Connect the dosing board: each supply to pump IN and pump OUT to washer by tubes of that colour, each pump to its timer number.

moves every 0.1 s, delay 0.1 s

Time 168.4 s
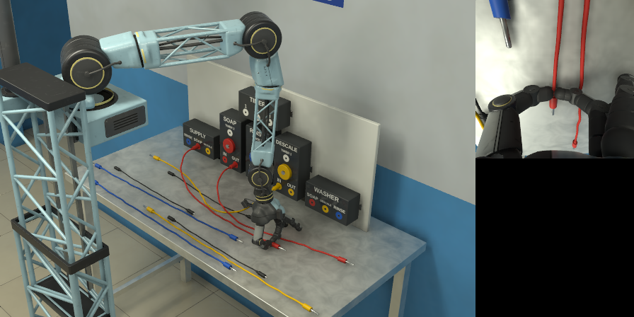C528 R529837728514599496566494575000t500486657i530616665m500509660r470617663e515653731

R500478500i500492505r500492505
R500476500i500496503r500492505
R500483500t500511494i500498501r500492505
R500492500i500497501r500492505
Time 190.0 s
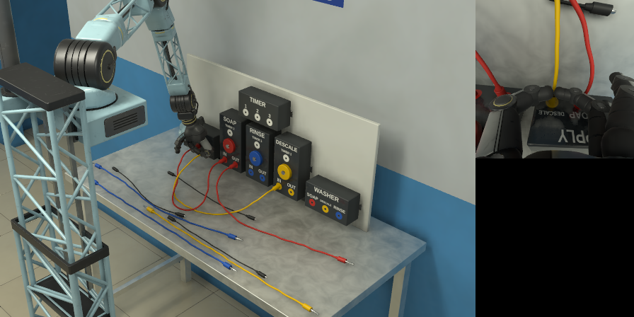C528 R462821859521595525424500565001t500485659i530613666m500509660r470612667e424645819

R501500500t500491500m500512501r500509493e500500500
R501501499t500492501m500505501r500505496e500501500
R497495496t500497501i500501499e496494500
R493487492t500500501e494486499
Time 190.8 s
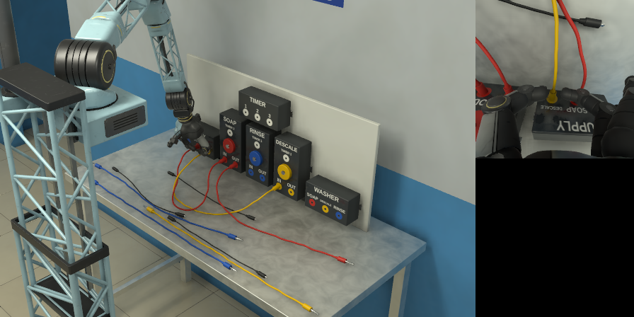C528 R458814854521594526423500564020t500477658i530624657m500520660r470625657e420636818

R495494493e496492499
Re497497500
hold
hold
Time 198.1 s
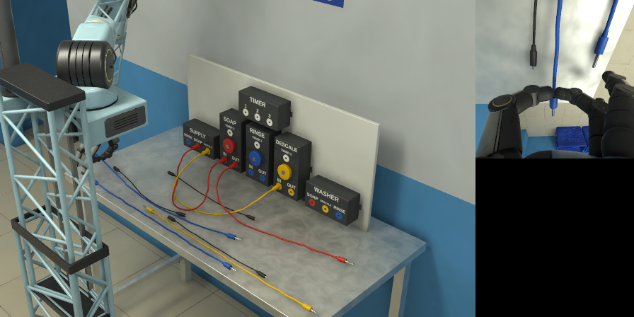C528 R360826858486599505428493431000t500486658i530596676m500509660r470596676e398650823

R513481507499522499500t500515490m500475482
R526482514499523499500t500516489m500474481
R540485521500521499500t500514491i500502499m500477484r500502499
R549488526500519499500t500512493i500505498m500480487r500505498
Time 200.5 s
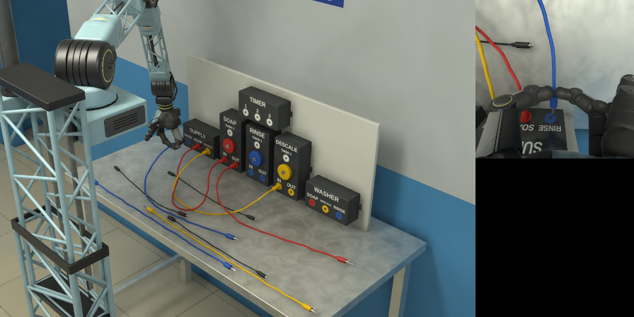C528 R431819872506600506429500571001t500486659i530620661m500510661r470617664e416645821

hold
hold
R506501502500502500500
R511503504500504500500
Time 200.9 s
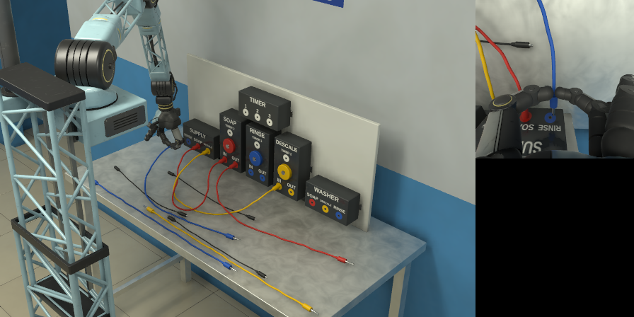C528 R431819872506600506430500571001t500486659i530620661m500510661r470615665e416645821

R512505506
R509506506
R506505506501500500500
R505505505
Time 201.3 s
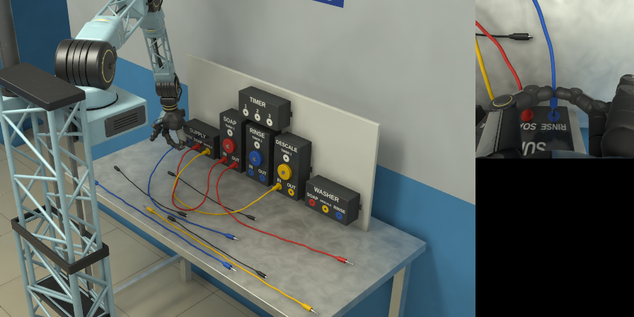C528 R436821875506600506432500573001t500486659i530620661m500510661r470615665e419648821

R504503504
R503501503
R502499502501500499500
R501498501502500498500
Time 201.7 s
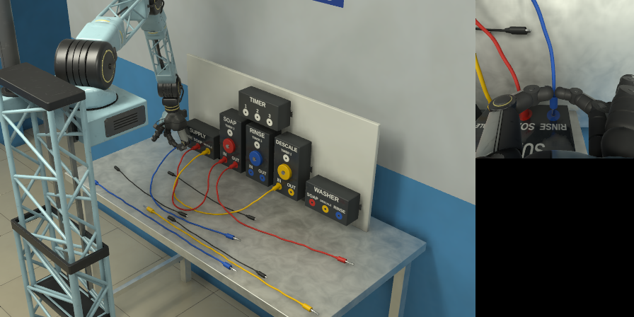C528 R437822877507600506432500573001t500486659i530620661m500510661r470615665e419651821

R501497500502500497500
R501496500502499497500
hold
hold
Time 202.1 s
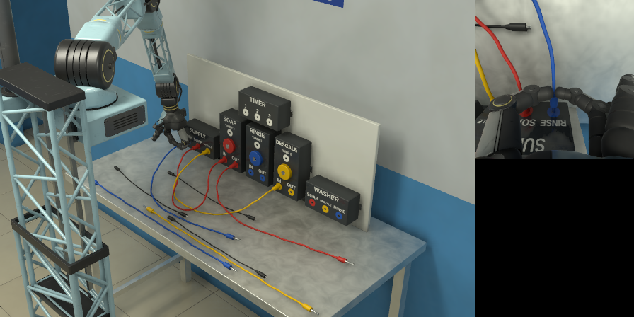C528 R438821877510599509431500573001t500486659i530620661m500510661r470615665e416649821

hold
R500500500
R501499501502500498500
R504499503506499495500
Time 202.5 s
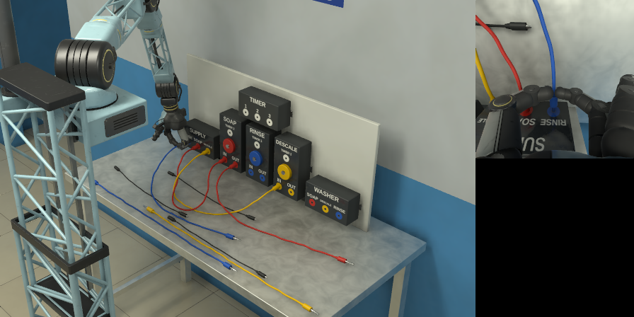C528 R438821877511599510431500573001t500486659i530620661m500510661r470615665e415649822

R506498506508498492500
R508497508509498490500
R509497509508499491500r500501500
R509497510506499494500r500501499
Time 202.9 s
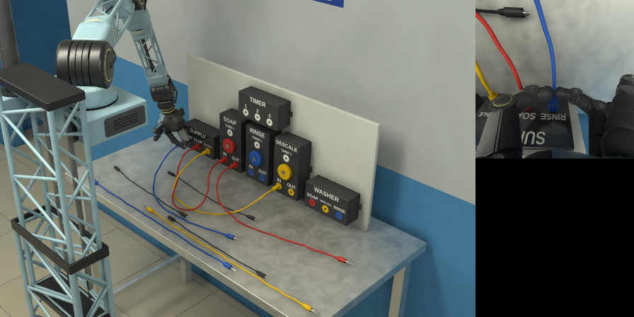C528 R439821879520596520430500571001t500486658i530620661m500510662r470615665e405649823

R511496512504499496500r500501499
R514497514m500492495
R512497513m500491495
Rt500505497m500490494
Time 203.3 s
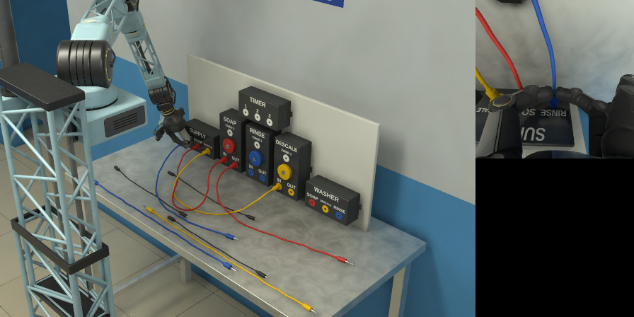C528 R442821881524594524430500571001t500486658i530620661m500510662r470616664e398651823

Rt500506497r500499501
Rm500489493
hold
Rt500507497i500499501m500487493r500498502
hold
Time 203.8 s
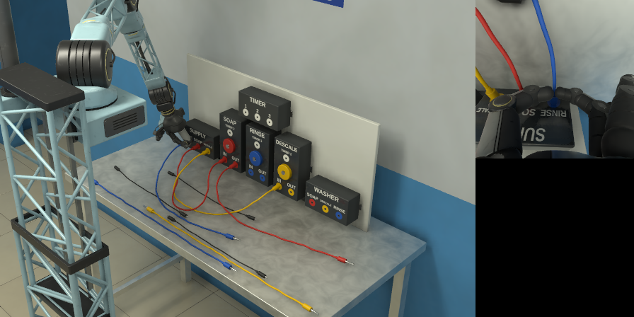C528 R441821881524594524430500571001t500486658i530620661m500510661r470615664e398651823

R507496508t500506497m500489493r500499501
R503496504t500500499i500502498m500497496r500504497
R501497502t500494500i500505496m500506498r500509493
R501499501t500492501m500510499r500510492
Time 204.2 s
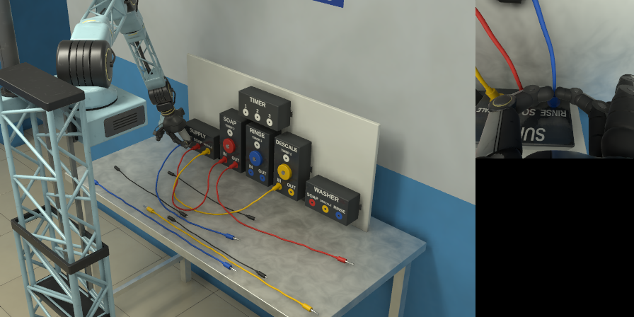C528 R441821881524594524430500571002t500485658i530619662m500510661r470617664e397651824

R502500500t500492501m500511501
R502502499t500492501i500505496m500506501
R498499497t500497500
R494491495i500502498
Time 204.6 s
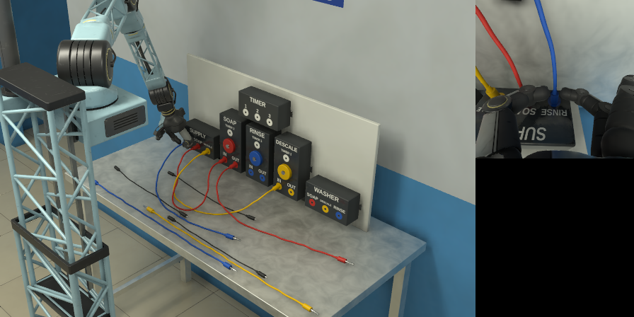C528 R442821881524594524429500571019t500478658i530623659m500520660r470623658e397651824

R490484492t500501500
R487483487
R487485485
R488487488
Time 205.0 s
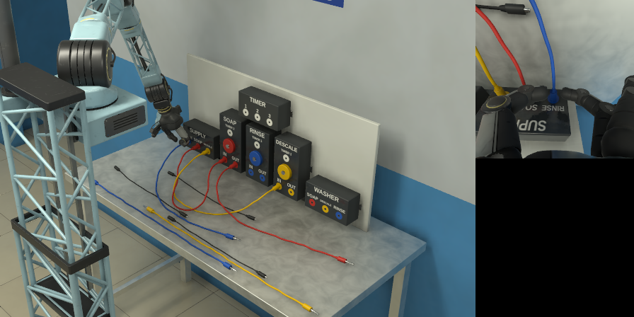C528 R437815876524594525429500571020t500477658i530624657m500520660r470624658e392643822

R492492492
R497496496
hold
hold
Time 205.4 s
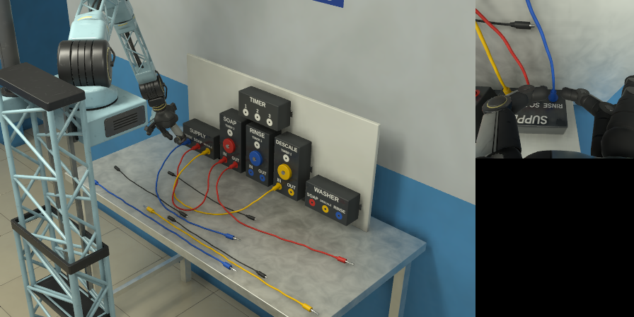C528 R434812873524594525429500571019t500478658i530624657m500520660r470624658e390641822

hold
R499499500500506500500
R499497500500512500500
R499495501500518500500
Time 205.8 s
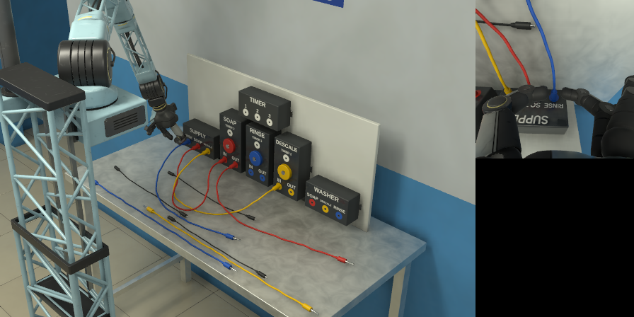C528 R434812873526594523433500575019t500478658i530624657m500520660r470624658e387641822

R501494498500521500500
R508496482500517500500
R516498463499510500500
R522500448499503501500
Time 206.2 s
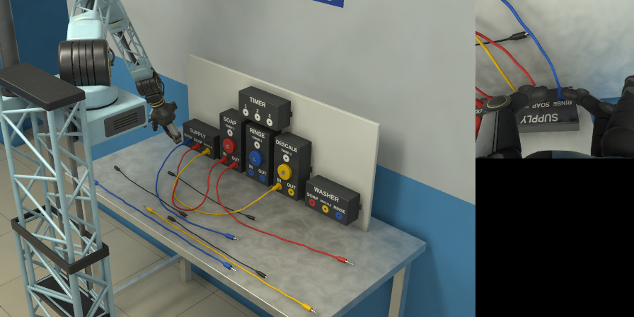C528 R436810869530594516454500589019t500478658i530624657m500520660r470624658e383640821

R525502442500498501500
R526502440500496501500
R525502439499496501500
R524502440
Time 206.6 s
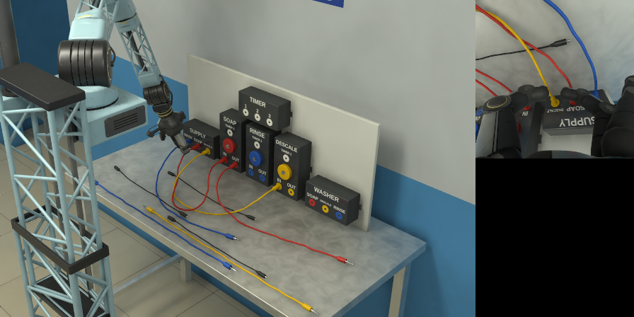C528 R446811848529594516453499588019t500478658i530624657m500520660r470624658e393636821

R525502440500499502500e544496496
R525502440500502502500e550498494
R526502440500505502500e551500492
R526502440500508503500e549502491
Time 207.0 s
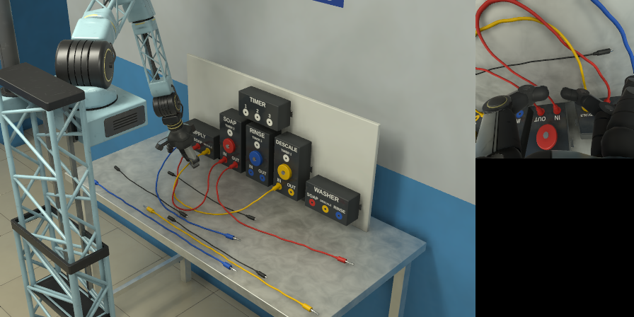C528 R456812822527595517452498588019t500478658i530624657m500520660r470624658e411634819

R525501440500511503500e552503488
R526501440500514503500e555502485
R526501440501517504500
R525501441501521504500
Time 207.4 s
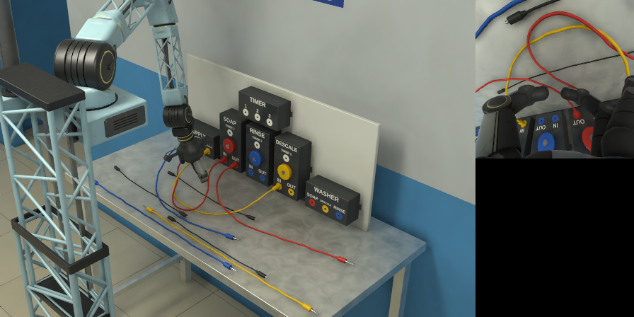C528 R467812797526596513466496594019t500478658i530624657m500520660r470624658e432635815

R524501443501524504500e558500473
R524500445501525505500e550502473
R523500445501526505500e540504477
R524500444501527505500e535506479
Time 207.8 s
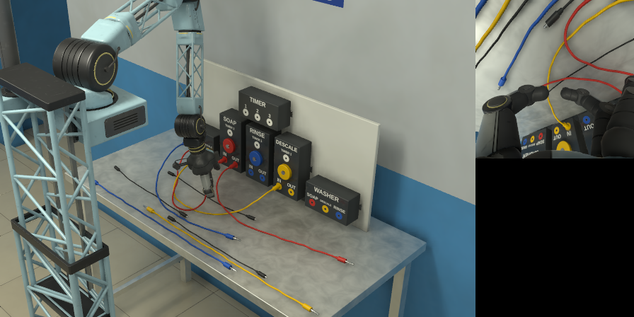C528 R478813773523597507499493600019t500478658i530624657m500520660r470624658e457636804

R524500443501528505500e535507477
R524501444501527505500e536508474
R523503447500525504500e534509474
R516511463500517503500e525515482
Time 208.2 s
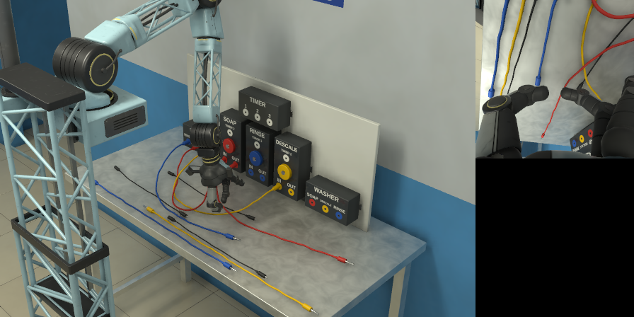C528 R489813746517599500543492590019t500478658i530624657m500520660r470624658e476640791

R507521483500508501500e514523493
R502519496e505520500
R500508501500500500500e499509503
Re498503502
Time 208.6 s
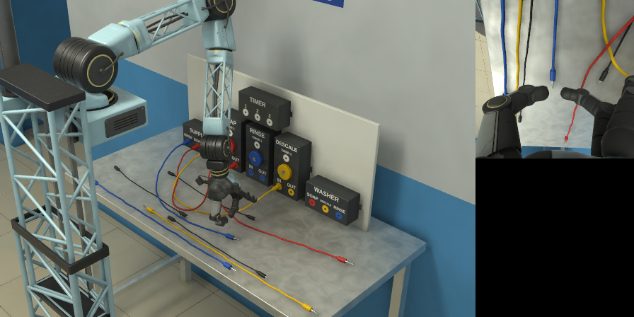C528 R492819739515599499553493585019t500478658i530624657m500520660r470624658e480647789

hold
hold
hold
hold
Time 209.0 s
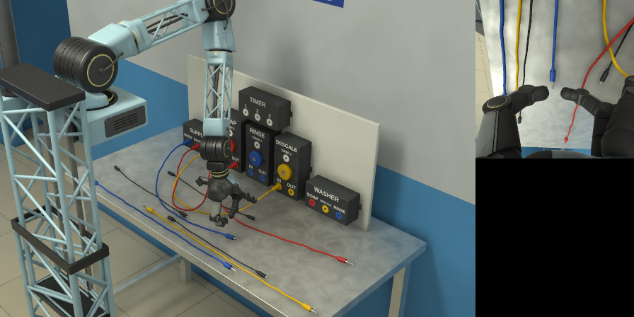C528 R492820739515599499553493585019t500478658i530624657m500520660r470624658e480647789

R498510501
R495520503
R493526505499500499500
R494527505
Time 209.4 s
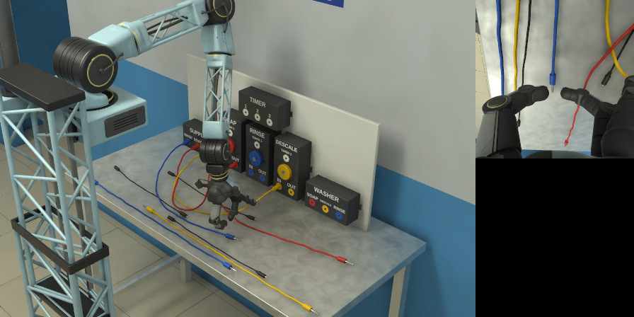C528 R491825740515599499553493585019t500478658i530624657m500520660r470624658e478654792

R495524503
R497518501
R499515500
R499513500500499500500
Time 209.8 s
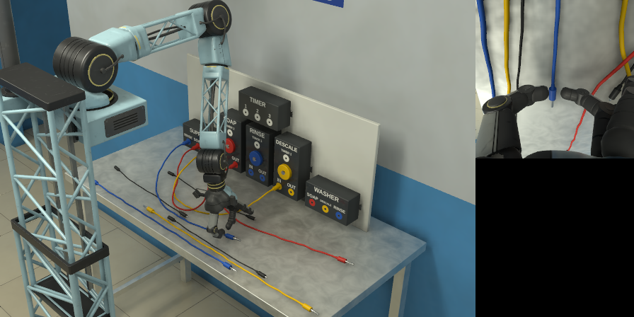C528 R489834741515599498553494585019t500478658i530624657m500520660r470624658e477664794

R500508500
hold
R500500500
Rt500501500m500498499
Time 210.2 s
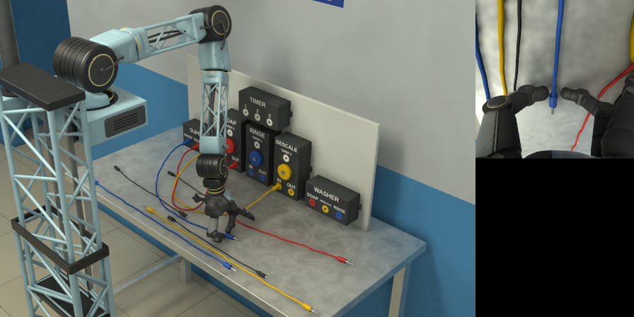C528 R489837741515599498552494585019t500478658i530625657m500520660r470624658e476666794

Rt500504500m500494499
Rm500495500
Rt500504500m500495500
Rt500504500m500495500
Rm500495500
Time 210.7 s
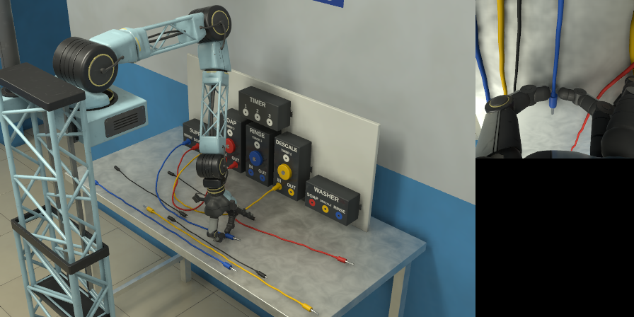C528 R489837741515599498552494585009t500482658i530625657m500515660r470624658e476666794

Rt500504500m500495500
Rt500504500m500495500
Rt500502499m500496498r500501499
Rt500506496i500495504m500489493r500498502
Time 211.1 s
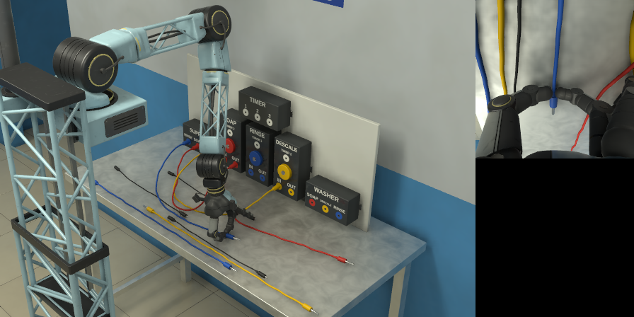C528 R489837741515599498552494585003t500484658i530625657m500511661r470624658e476666794

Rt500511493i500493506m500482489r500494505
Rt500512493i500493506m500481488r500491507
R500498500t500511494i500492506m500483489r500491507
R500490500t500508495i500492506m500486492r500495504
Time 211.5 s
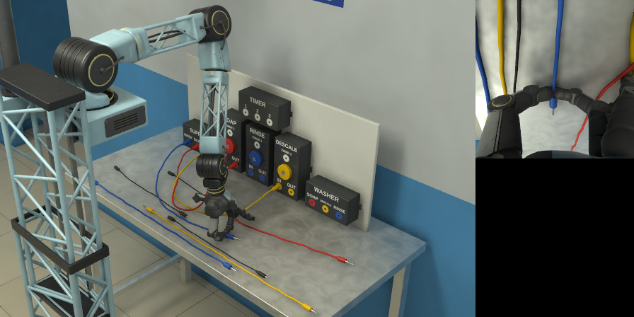C528 R489837741515599498552494585000t500486657i530618663m500509660r470613666e476665794

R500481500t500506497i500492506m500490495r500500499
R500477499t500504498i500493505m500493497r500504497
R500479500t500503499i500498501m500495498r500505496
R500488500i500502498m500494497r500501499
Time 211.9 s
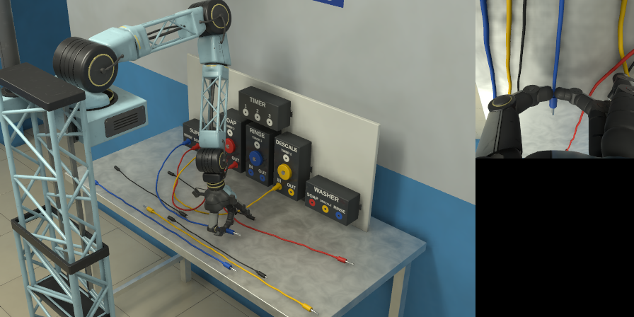C528 R489830741515599498552493585001t500485658i530609669m500509660r470612667e476657793

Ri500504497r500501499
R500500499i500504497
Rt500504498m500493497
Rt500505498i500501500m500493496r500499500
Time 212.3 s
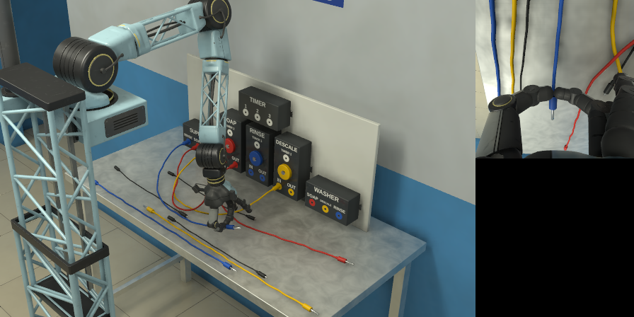C528 R489828741515599498552494585000t500486658i530612667m500509660r470613666e476656793

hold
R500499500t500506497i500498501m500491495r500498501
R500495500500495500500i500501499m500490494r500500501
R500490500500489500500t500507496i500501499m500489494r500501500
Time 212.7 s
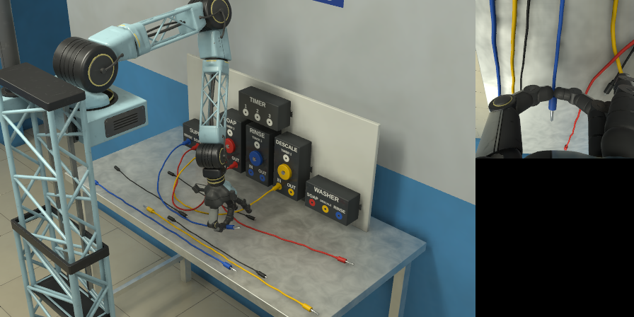C528 R489828741515599498552494585000t500486658i530613667m500509661r470612666e477656793

R500484500500482500500i500500499m500489493e487494510
R502481503501478500500t500508496i500499501m500488493e485491512
R508480517503478500500t500508495m500487492
R516481534505480500500
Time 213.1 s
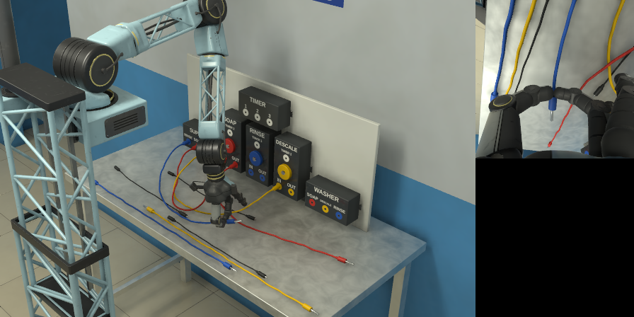C528 R490821742515599503527493596000t500486658i530613666m500509661r470613667e471651797

R522484547507483500500t500509494i500498501m500485491r500499501
R524486554509486501500t500510494i500499500
R520490558510484502500i500499500m500484490e507477490
R515494559510481502500t500511494i500499501r500501499
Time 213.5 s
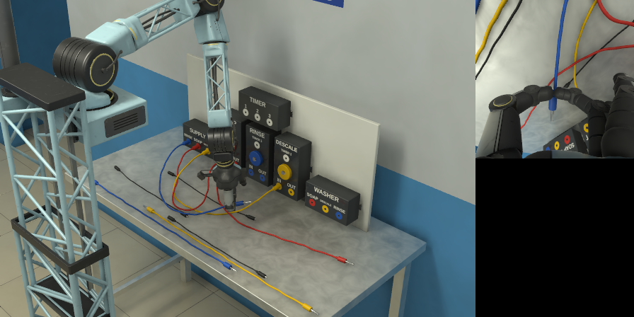C528 R498814763512598517503482598000t500486658i530611667m500509661r470612667e472640794

R502501559510477503500t500511493i500498501m500483489
R492506556510474504500m500482488r500500499
R485511551509472504500t500512493i500498501m500481488r500498501
R482512546508473504500t500512492i500499501m500480487r500496503
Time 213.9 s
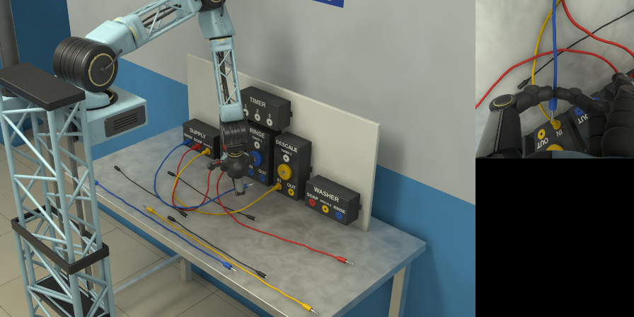C528 R498815787499595532470469590000t500486658i530609668m500509661r470612667e474641793

R485512540506478504500e498516505
R492510534505483503500t500514492i500498501m500479486r500496502e499515504
R504508526503490502500e499512503
R512506519t500514491i500498501m500477485r500498501
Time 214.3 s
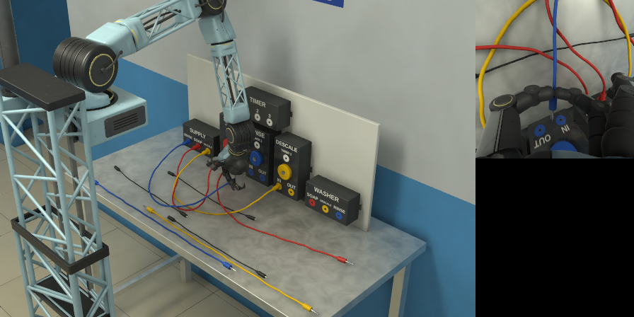C528 R493819804484592537446461574000t500487659i530607670m500509661r470607670e473647795

R510503511t500515490m500476483r500499501
R504500504501500500500i500498501r500498501
Rt500516489i500498501m500475482r500498501
hold
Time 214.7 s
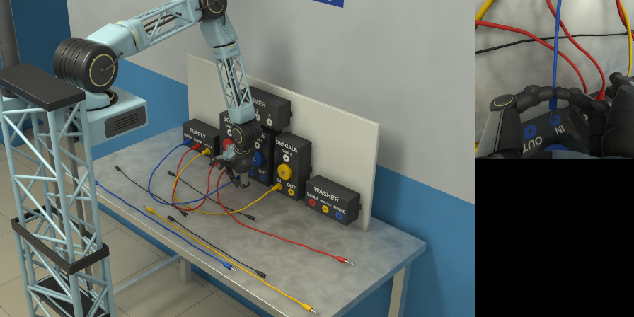C528 R496821808483591537445460573000t500487659i530606670m500509661r470605671e473648795

Rt500517489i500498501m500474481r500499501
Rt500517488m500473480r500498501
R500500500
Rt500518488i500498502m500472479r500498501
R501501501
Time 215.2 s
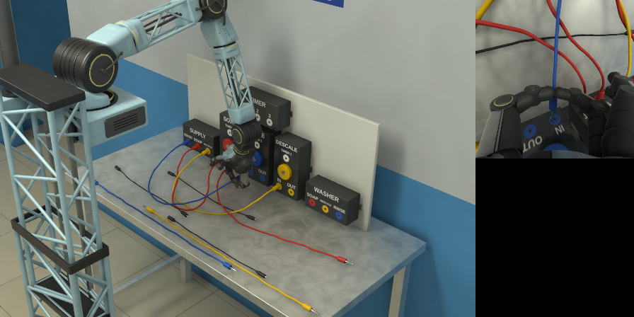C528 R496821808483591537445460573000t500487659i530603672m500509661r470603672e473648795

R502505507500498500500t500519487i500497502m500471478r500498501
R504509514500496500500t500519486m500470476
R506509514
R506506510t500520485i500498501m500469475r500498501
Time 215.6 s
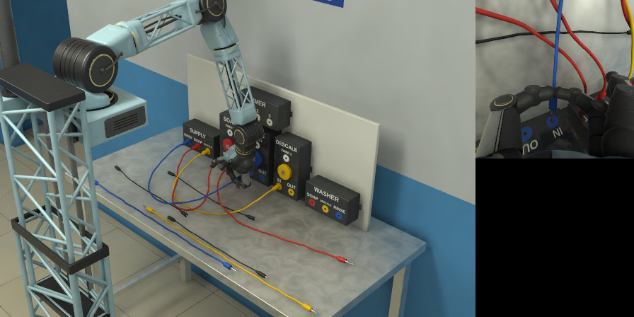C528 R497824812481591537443460571000t500487659i530601674m500509661r470601673e473652796

R506504506
R504504505t500521485i500498501m500468474r500497501
R504503505
R504500503t500522484i500498501m500467473r500498501
